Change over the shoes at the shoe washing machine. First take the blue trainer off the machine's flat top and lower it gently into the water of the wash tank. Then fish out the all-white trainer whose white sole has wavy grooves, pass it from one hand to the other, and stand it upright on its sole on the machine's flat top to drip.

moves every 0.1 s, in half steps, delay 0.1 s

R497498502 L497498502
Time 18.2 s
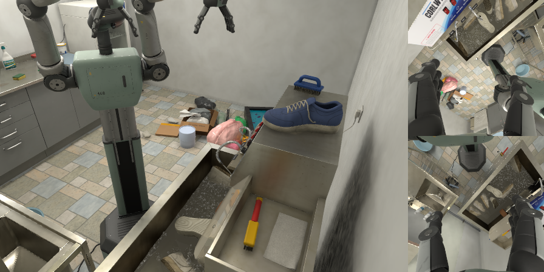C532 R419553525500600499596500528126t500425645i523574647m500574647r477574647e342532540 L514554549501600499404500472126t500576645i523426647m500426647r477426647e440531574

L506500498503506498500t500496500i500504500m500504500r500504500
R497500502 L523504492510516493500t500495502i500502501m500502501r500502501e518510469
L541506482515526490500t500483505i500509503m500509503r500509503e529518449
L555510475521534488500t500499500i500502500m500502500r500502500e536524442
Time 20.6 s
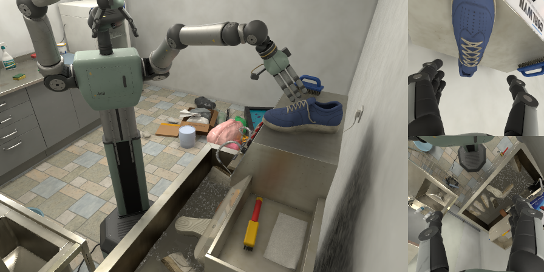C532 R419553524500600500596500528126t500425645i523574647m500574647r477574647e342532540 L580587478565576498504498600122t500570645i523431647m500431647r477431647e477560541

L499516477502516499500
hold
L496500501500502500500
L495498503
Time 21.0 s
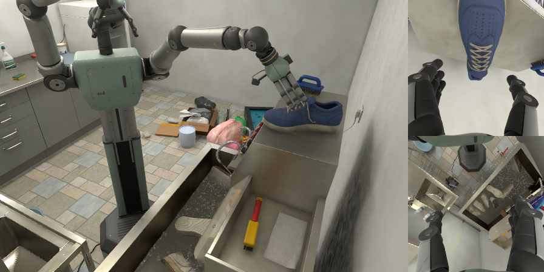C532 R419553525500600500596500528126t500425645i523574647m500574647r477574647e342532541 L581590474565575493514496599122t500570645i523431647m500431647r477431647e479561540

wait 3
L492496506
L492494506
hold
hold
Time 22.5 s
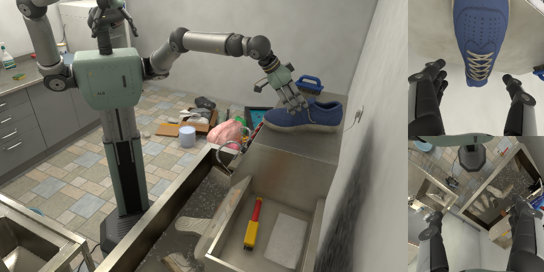C532 R419553525500600499596500528126t500425645i523574647m500574647r477574647e342532540 L585598474565576494513496599107t500561647i523437648m500437648r477437648e481564539

L518542502t500499500i500501500m500501500r500501500
L514536503t500488501i500506501m500506501r500506501e513530487
L509528503t500500499i500499499m500499499r500499499
L506526506t500505498
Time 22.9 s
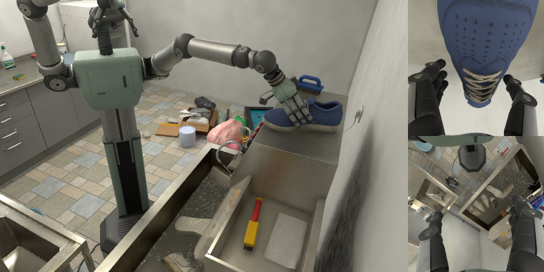C532 R419553525500600500596500528126t500425645i523574647m500574647r477574647e342532541 L590609474565575494513497599107t500562647i523437648m500437648r477437648e484569538

L504516502
L501508502
hold
hold
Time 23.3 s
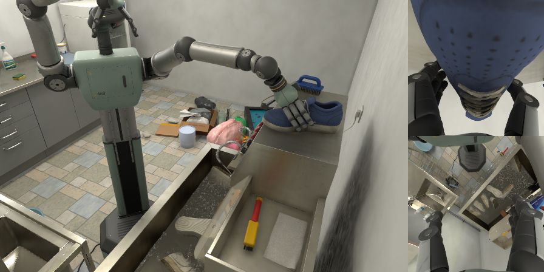C532 R419553525500600500596500528126t500425645i523574647m500574647r477574647e342532541 L592613474565576494513496599112t500565645i523435647m500435647r477435647e485571537

hold
hold
Lt500497500i500502500m500502500r500502500
Lt500493500i500505500m500505500r500505500
Lt500494500
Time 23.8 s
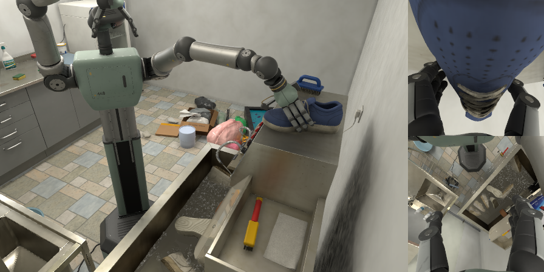C532 R419553525500600500596500528126t500425645i523574647m500574647r477574647e342532540 L592613474565576494513496599112t500565645i523436647m500436647r477436647e485571537

Li500505500m500505500r500505500
Li500505500m500505500r500505500
L495496503i500505500m500505500r500505500
Lt500498500i500505500m500505500r500505500
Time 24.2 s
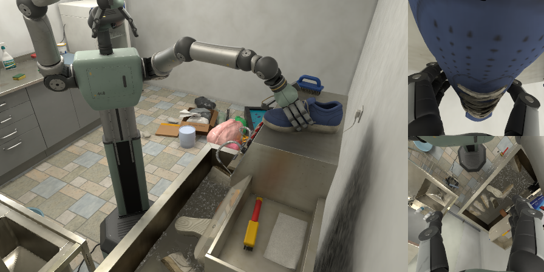C532 R419553525500600500596500528126t500425645i523574647m500574647r477574647e342532540 L592613474565576494513496599100t500560645i523443647m500443647r477443647e485571537

Lt500497500i500505500m500505500r500505500
Lt500497500i500505500m500505500r500505500
Lt500496500i500505500m500505500r500505500
Lt500496500i500505500m500505500r500505500
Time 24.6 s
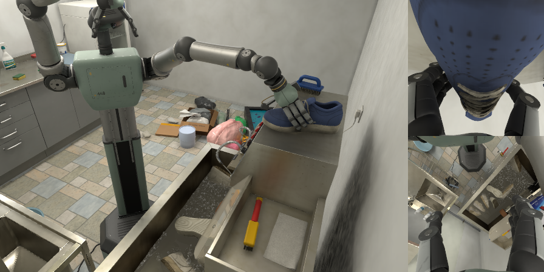C532 R419553525500600500596500528126t500425645i523574647m500574647r477574647e342532540 L592613474565576494513496599092t500557645i523448646m500448646r477448646e485571537

Lt500496500i500505500m500505500r500505500
Lt500496500i500505500m500505500r500505500
Lt500496500i500505500m500505500r500505500
Lt500495500i500501500m500505500r500505500
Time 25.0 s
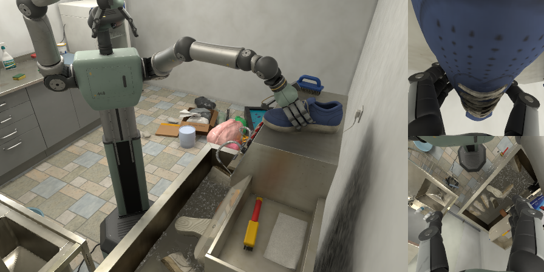C532 R419553525500600500596500528126t500425645i523574647m500574647r477574647e342532540 L592613474565576494513496599084t500554645i523452646m500453646r477453646e485571537

Lt500501500m500505500r500505500
Lt500501500m500505500r500505500
Lt500501500m500505500r500505500
Lm500505500r500505500
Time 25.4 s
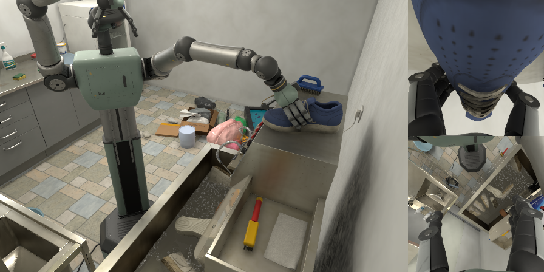C532 R419553525500600500596500528126t500425645i523574647m500574647r477574647e342532540 L592613474565576494513496599078t500555645i523452646m500459646r477459646e485571537

Lm500505500r500505500
Lm500505500r500505500
Lm500500501r500505500
Lm500499500r500505500
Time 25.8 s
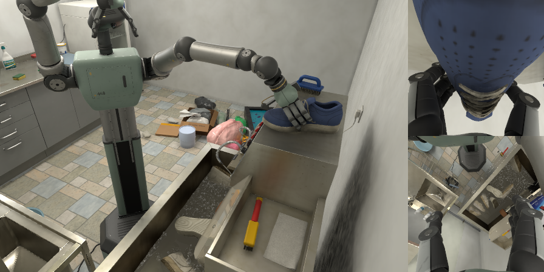C532 R419553525500600500596500528126t500425645i523574647m500574647r477574647e342532540 L592613474565576494513496599076t500555645i523452646m500462647r477465647e485571537

Lt500496500m500501500r500500501
Lt500480500i500507500m500508499r500506499
Lt500466496i500515499m500515497r500513497
Lt500457492i500521498m500521496r500520495
Lt500461492i500522498r500521495
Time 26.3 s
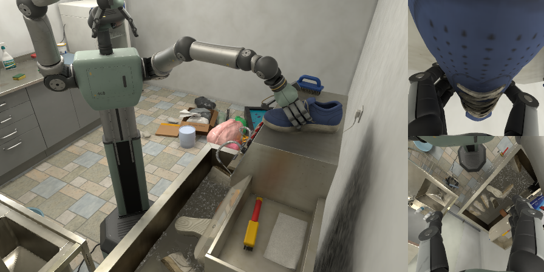C532 R419553525500600500596500528126t500425645i523574647m500574647r477574647e342532540 L592613474565576494513497599068t500549645i523454646m500463647r477465647e485571537

Lt500462492i500523498m500523495r500522495
Lr500522495
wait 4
L494494502
hold
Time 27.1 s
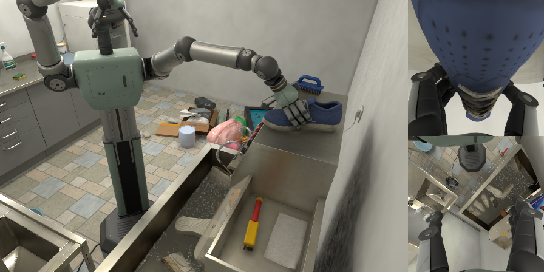C532 R419553525500600500596500528126t500425645i523574647m500574647r477574647e342532540 L592613474565576494513497599064t500546644i523457647m500465646r477468646e485571537

hold
hold
L481474511
L465452523
